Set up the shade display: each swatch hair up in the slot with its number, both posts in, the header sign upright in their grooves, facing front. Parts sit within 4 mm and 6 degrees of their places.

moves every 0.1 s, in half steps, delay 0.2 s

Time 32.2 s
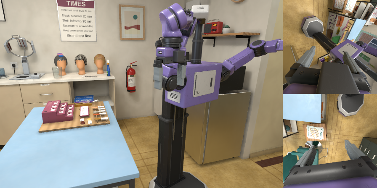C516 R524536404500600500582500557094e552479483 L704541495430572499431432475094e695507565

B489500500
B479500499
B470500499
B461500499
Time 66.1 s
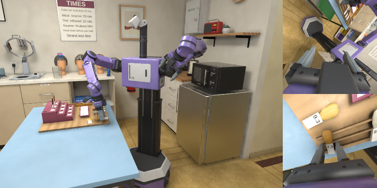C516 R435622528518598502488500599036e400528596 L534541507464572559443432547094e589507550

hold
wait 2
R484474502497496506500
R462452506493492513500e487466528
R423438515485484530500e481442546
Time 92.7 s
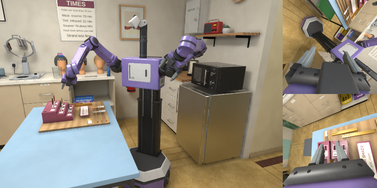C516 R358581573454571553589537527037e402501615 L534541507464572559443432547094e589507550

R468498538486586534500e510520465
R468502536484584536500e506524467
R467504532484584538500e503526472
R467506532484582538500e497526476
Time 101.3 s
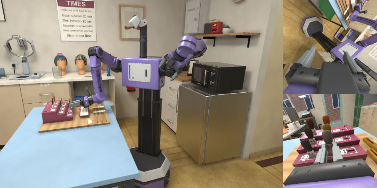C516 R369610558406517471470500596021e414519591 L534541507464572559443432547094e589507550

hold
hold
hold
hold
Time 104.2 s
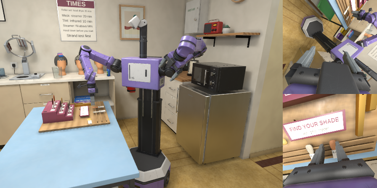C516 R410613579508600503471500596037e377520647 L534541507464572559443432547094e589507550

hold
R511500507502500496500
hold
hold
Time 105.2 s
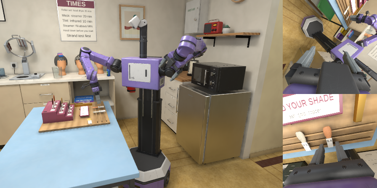C516 R416612583517598506470500595037e376522650 L534541507464572559443432547094e589507550

R500544500
R500542500
R500538500
hold
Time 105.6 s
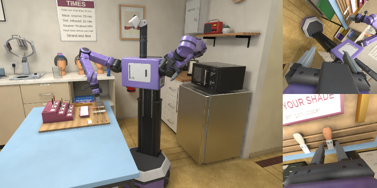C516 R416617583517598506470500596037e376524647 L534541507464572559443432547094e589507550

hold
hold
R500502500
hold
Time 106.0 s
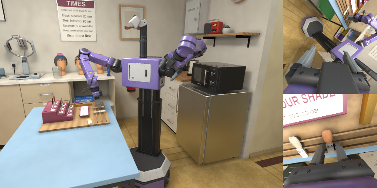C516 R416621583517598505470500596037e376525646 L534541507464572559443432547094e589507550

hold
R500500500500500500463
hold
hold
hold
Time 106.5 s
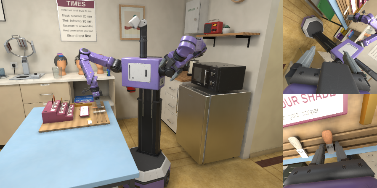C516 R416622583517598505470500596021e376525645 L534541507464572559443432547094e589507550

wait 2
R488474497499500506500
R471448493500498514500
R432430482502494534500
R394430474502492554500
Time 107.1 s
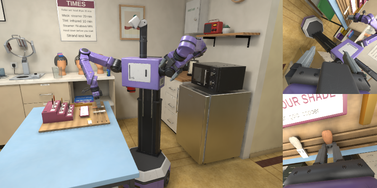C516 R415619583515599505470500596021e376524647 L534541507464572559443432547094e589507550

R363438465500492570500e546414465
R344446459497492579500
R336452460491494584500
R335456460485496584500
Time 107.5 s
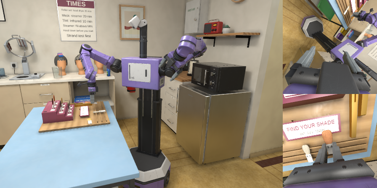C516 R398610579485599505468491594021e381513644 L534541507464572559443432547094e589507550

R339458464479498583500
R343458467473500582500
R354460470469500580500
R362460475465500578500
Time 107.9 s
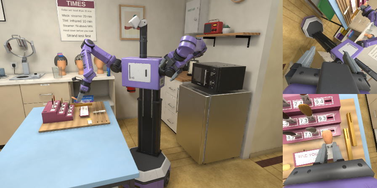C516 R374603573447584497472486595021e387505639 L534541507464572559443432547094e589507550

R375464478465498578500
R385464483465496578500
R400468485466492576500
R414472488468486572500
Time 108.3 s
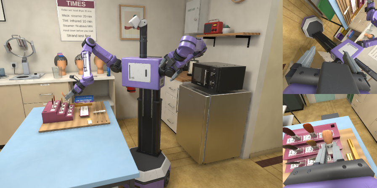C516 R354598570418555485477493597021e391503632 L534541507464572559443432547094e589507550

R435482491474486557500
R453492493481486542500
hold
R486502500493494513500
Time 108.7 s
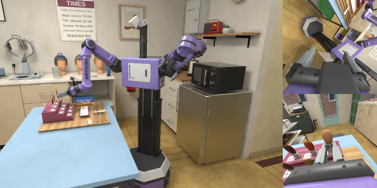C516 R342594568407524474473499596021e393506621 L534541507464572559443432547094e589507550

hold
R498500500
hold
hold
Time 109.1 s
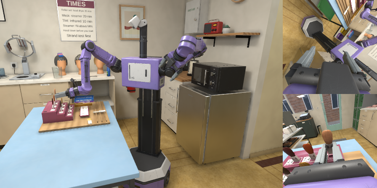C516 R341594568406518470470500595021e393508618 L534541507464572559443432547094e589507550

hold
R500508500
R500516500500502500500
R500524498
R500526498
R500528500
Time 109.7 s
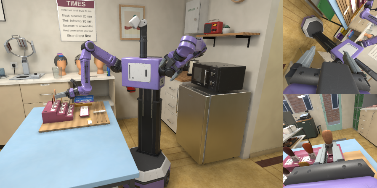C516 R341596568406518471471500596021e393510617 L534541507464572559443432547094e589507550

R502528500
R500528500
R498524498
R498516500
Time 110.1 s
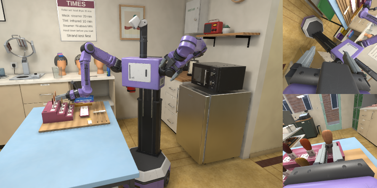C516 R341600568406517471471500596021e392513614 L534541507463572559443432547094e589507550

hold
hold
hold
hold
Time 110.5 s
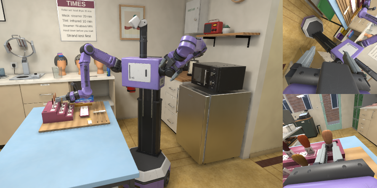C516 R341602568406518471471500596021e392514614 L534541507464572559443432547094e589507550

hold
R500500500500500500512
hold
R500500500
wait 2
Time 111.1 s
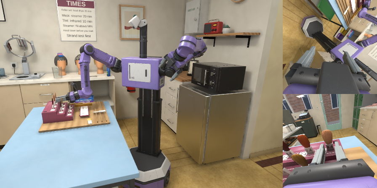C516 R341602568406518471471500596033e392514614 L534541507464572559443432547094e589507550

hold
R525488507500502500504e517486492
R552472512496508502500
R586446510482524504500
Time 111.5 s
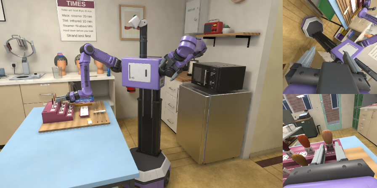C516 R341602568406518471471500596033e392514613 L534541507464572559443432547094e589507550

R609430506468540504500
R624428492453554497500
R631442481447560490500
R629460467443558478500
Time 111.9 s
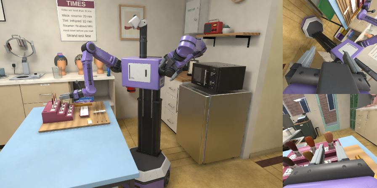C516 R352595569403514481482509598037e399509610 L534541507464572559443432547094e589507550

R626476456442554468500
R617492447443548458500
R608504440444544450500
R599514432445538442500
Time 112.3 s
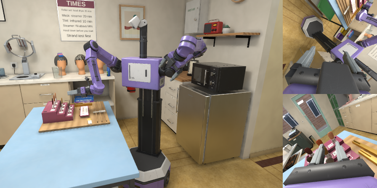C516 R371588564403523504512537592037e402509607 L534542507464572559443432547094e589507550

R593520429447534438500
R584526424450530433500e455550509
R580530423452528431500
R576534421455524427500
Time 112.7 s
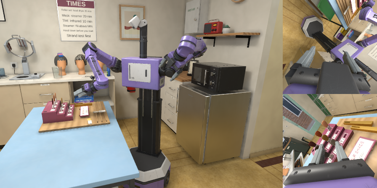C516 R387590555415551512542552574037e397515607 L534541507464572559443432547094e589507550

R573538419455522425500
R569542418459520422500
R565546416461518422500
R563550416463516420500
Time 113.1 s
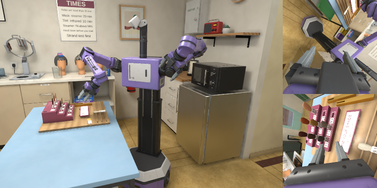C516 R399595543441580506569546556037e390525608 L534541507463572559443432547094e589507550

R559554417465516419500
R555560419469516419500
R548566424471514425500
R535568440480510444500
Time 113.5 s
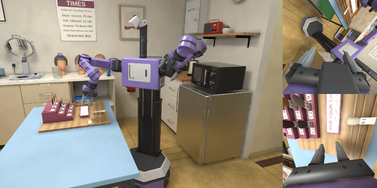C516 R408603531477597494587523543037e385539609 L534541507463572559443432547094e589507550

R523564457486506465500
R511546475
hold
hold
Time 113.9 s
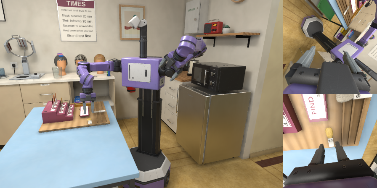C516 R414613522505599485593501537037e384550609 L533541507464572559443433547094e589507550

hold
hold
hold
hold
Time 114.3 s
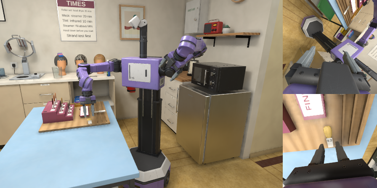C516 R414615521506598484593500537037e384551609 L534541507464572559443432547094e589507550

R500512502500502500500
R500524502
R500538502
R498544502
R500544502
R500536500
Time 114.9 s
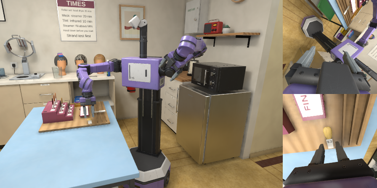C516 R414618521506598484593500536037e384553609 L534541507464572559443432547094e589507550

R500524500
R500514500
hold
hold
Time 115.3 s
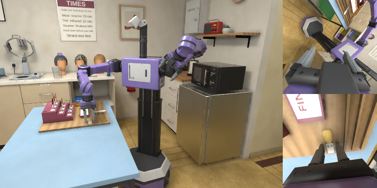C516 R414624521506598484593500536037e385555609 L534541507464572559443432547094e589507550

hold
hold
R500500500500500498463
hold
hold
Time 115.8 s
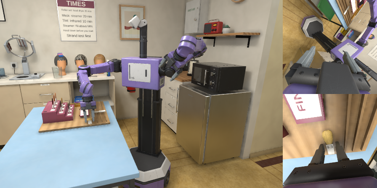C516 R414624521506598484593500536037e385555609 L534541507464572559443432547094e589507550

hold
hold
hold
R497476510503498506500
R490456521508492515500
